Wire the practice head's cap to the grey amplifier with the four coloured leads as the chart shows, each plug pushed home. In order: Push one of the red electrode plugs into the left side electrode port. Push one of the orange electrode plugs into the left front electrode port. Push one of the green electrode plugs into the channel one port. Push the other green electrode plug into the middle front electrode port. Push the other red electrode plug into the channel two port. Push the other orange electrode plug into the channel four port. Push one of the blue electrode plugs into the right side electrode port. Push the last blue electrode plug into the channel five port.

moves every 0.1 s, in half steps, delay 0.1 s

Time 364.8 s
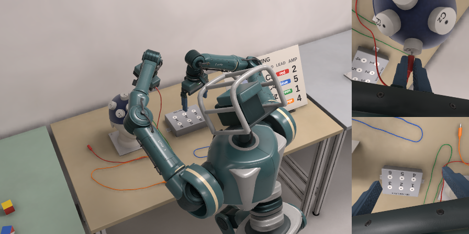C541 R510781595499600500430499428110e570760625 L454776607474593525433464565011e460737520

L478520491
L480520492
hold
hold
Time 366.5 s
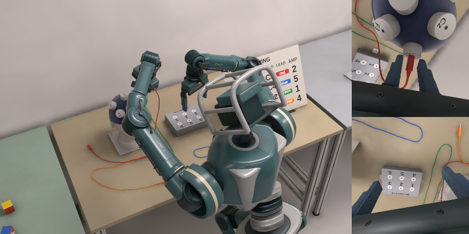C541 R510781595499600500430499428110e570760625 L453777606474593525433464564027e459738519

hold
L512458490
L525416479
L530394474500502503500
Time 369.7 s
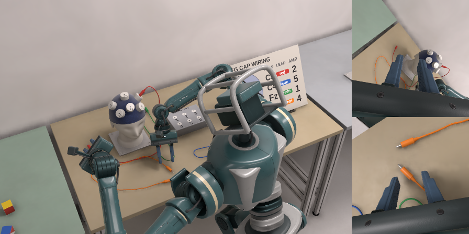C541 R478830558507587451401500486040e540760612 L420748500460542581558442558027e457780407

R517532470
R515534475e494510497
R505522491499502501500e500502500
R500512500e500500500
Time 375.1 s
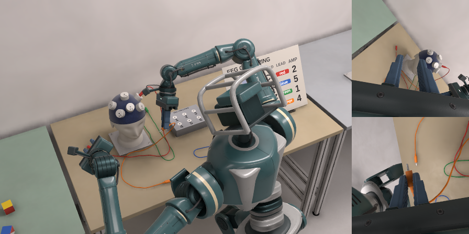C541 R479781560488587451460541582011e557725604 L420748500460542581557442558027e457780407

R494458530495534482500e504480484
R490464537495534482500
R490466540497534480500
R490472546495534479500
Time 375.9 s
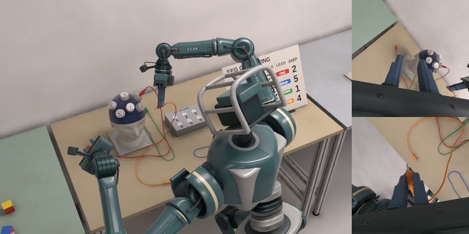C541 R475767577489586450517551584011e556721600 L420748500460542581557442558027e457780407

R482494549495532479500e470522502
R472504542496532477500e460528499
R464514535498530479500e452534496
R457528523497524483500e449540496
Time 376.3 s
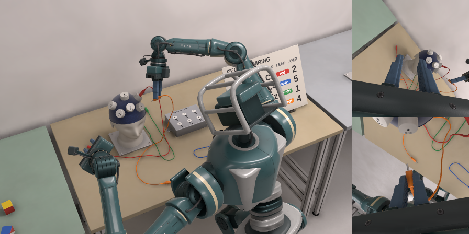C541 R470766587491586449544549575011e549726600 L420748500460542581557442558027e457780407

R458534513497518489500e452540493
R472524507500510494500
hold
R500498500500500500500
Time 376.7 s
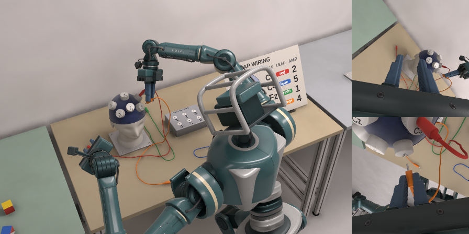C541 R463771590492586449555546569011e540733599 L420748500460543581557442558027e456780407

hold
hold
hold
hold
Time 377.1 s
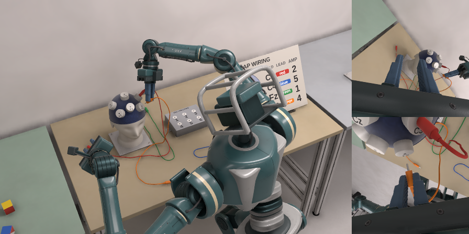C541 R463771590492585449555547569011e539733599 L420748500460542581557442558027e456780407

hold
hold
hold
R497506497501502501500
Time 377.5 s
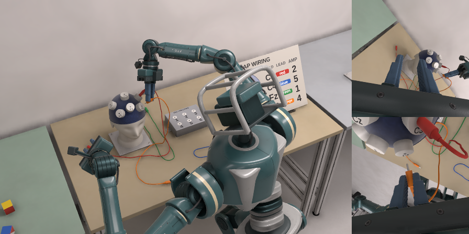C541 R463771590492585449555547569011e539733599 L420748500460542581557442558027e456780407

R496510496503504503500
R491512497504504501500
R490510499
R492506500501502501500
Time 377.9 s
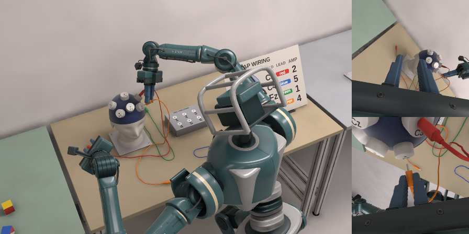C541 R462773589490586451556546569011e540733599 L420748500460542581557442558027e456780407

hold
hold
R500500500
hold
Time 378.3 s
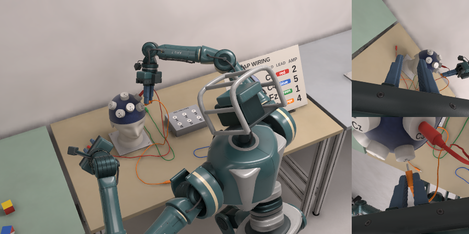C541 R461774589489587451556546569011e540733599 L420748500460542581557442558027e456780407

hold
hold
R496504502
R493506502
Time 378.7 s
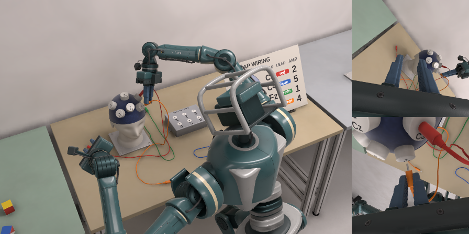C541 R461774589489587451556546569011e540733599 L420748500460542581557442558027e456780407

R490508502
R490508502
R490508502
R492508503
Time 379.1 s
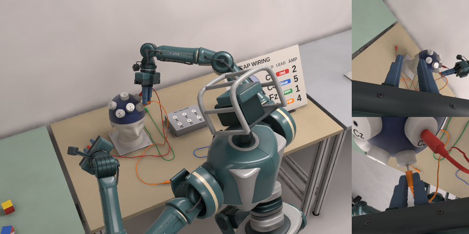C541 R459775590489587451556546569011e537735598 L420748500460542581557442558027e456780407

R493506502
hold
hold
hold
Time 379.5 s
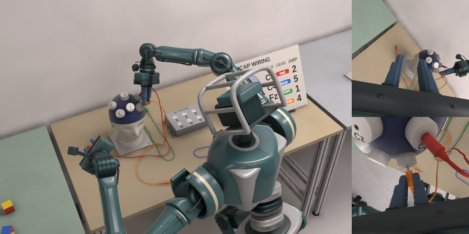C541 R459776590490586451556546569011e536736598 L420748500460542581558442558027e456780407

R490510502
R483516503
R479518505
R479520505
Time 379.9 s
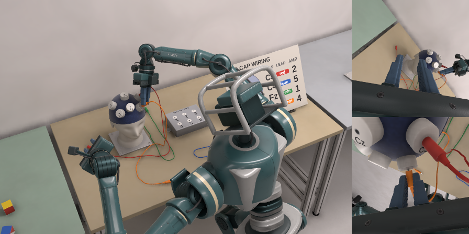C541 R458776590490586450556546569011e535737597 L420748500460542581558442558027e456780407

R480518504
hold
hold
hold
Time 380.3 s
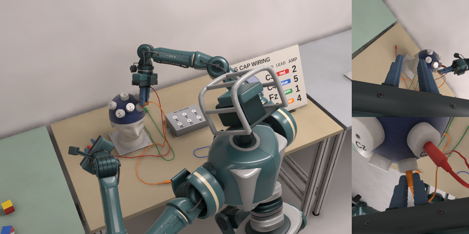C541 R457777590491586450556546569011e532739596 L421748500460542581558443558027e457780407

R490508502
R497504500
R500500500
R500498500
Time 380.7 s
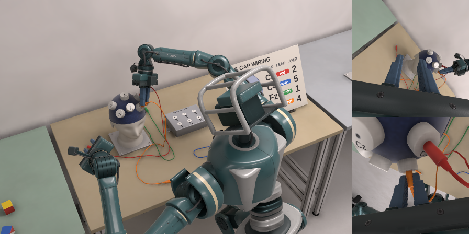C541 R457777590490586451556546569011e534738597 L420748500460542581557442558027e456780407

R500498500
hold
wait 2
R500498500500500500516
hold
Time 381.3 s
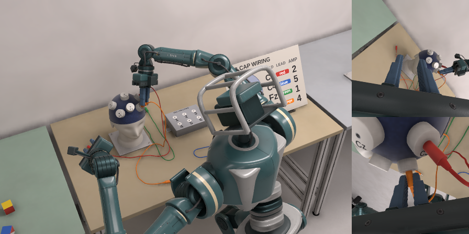C541 R457777590490587451556546569011e535737597 L420748500460542581557442558027e456780407

hold
hold
hold
hold
R523462508500500500510
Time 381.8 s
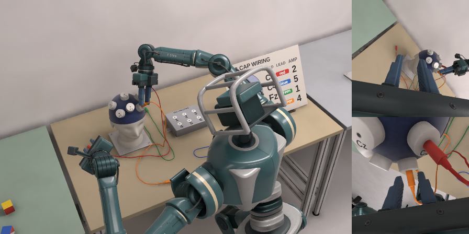C541 R457777590490587451556546569027e534737597 L420748500460542581557442558027e456780407

R546422515
R557398521503500503500
R556412522509500503500
R557448539519502509500e574444509
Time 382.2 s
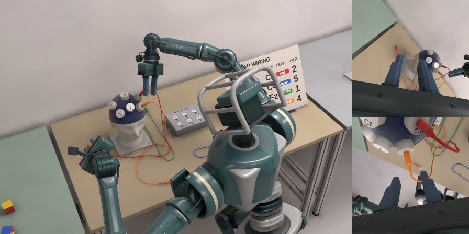C541 R465764593489587452556546569037e541731598 L420748500460542581558442558027e456780407

R560494556529502516500e597450522
R553538566533502517500e603478539
R542568567535502519500e591498541
R529582566535502519500e579514541
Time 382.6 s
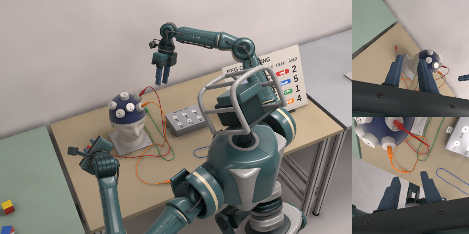C541 R477760603480593469553537576037e559722603 L420748500460542581558442558027e457780407

R525586567535504519500e569524540
R518588569533504520500e559534539
R509586572533506520500e548540537
R501586575533506520500e537548537
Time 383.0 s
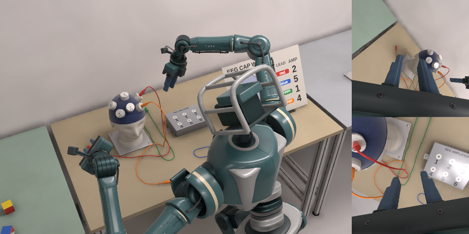C541 R482778618466594493551525582037e575727611 L420748500460542581557442558027e457780407

R491584580533506520500e524552536
R480578580532508519500e507560534
R466574580530510520500e491556527
R452572581532512522500e472552521
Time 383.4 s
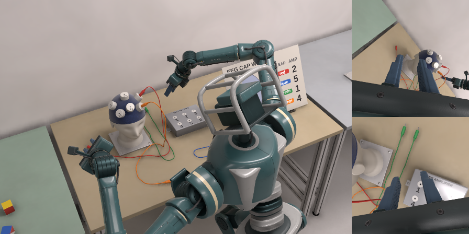C541 R481796634453587517553512584037e580738619 L420748500460542581558442558027e457780407

R442566577530512520500e454550514
R430558566526510516500
R418554555519510512500
R405546534510506507500
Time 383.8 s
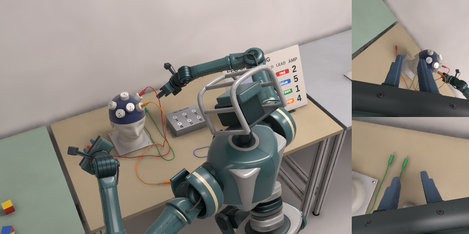C541 R469810650444574537558502582037e571748622 L420748500460542581557442558027e456780407

R397538516
R397536496
R406542483
R435552475
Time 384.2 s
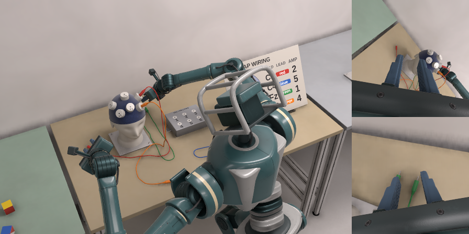C541 R449819654443571542560501580037e550758618 L420748500460542581557442558027e456780407

R470554477
R491536486
R496512496
hold
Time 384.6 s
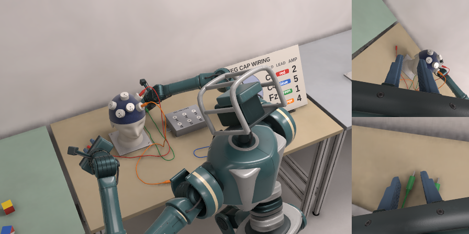C541 R440829650443571542560500580037e540766613 L420748500460542581557442558027e456780407

hold
R496516499500502500500
R491530497501504501500
R491534497500504500500e483514486
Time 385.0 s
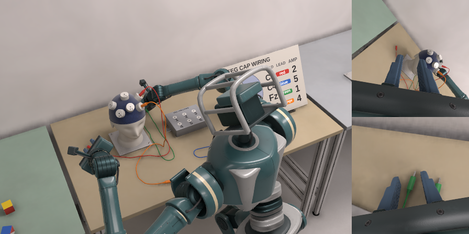C541 R439830650444571542560500580037e540767613 L420748500460542581557442558027e456780407

R496522499500504500500
R500512500
hold
R500500500
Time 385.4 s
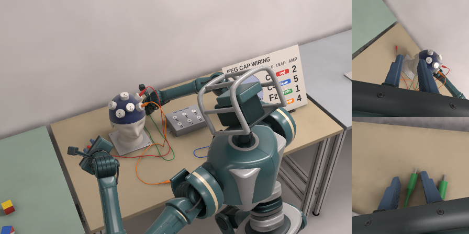C541 R438835650444571544562500578037e537769611 L420748500460542581557442558027e456780407

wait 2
R499504501
R499506501
R500508500
R500508500
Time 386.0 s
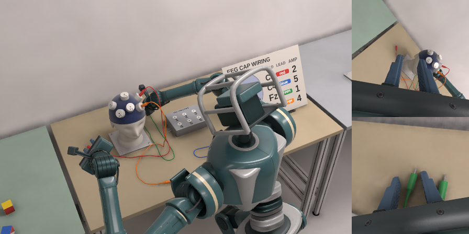C541 R438836650444571544562500578037e536770611 L420748500460542581557442558027e456780407

R500500500
hold
hold
hold
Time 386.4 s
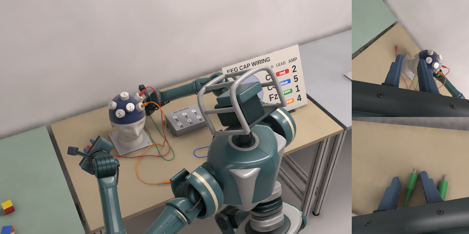C541 R438836650444571544562500578037e536770611 L420748500460542581557442558027e456780407

hold
hold
R500502500
R500502500500500500463
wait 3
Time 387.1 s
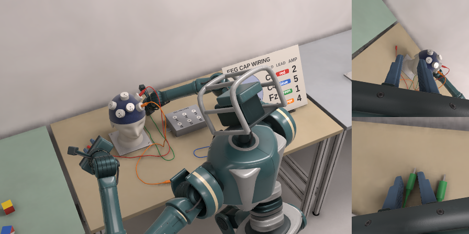C541 R438836650445571544562500578022e537770611 L420748500460542581557442558027e456780407

R499502499
hold
hold
hold
hold
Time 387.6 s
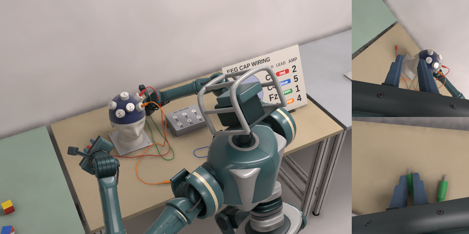C541 R438836650444570544562500578011e536770610 L420748500460542581557442558027e456780407

R505468513500496497500
R511436524500490494500
R512430522501480490500
R509454508504472484500
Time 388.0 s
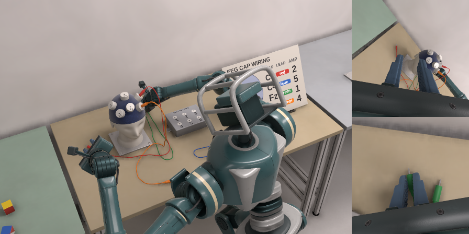C541 R440828653444572541558498581011e540766613 L420748500460542581557442558027e456780407

R508466500505466483500
R510466495504464484500
R511466494504464484500
R511466494504464484500
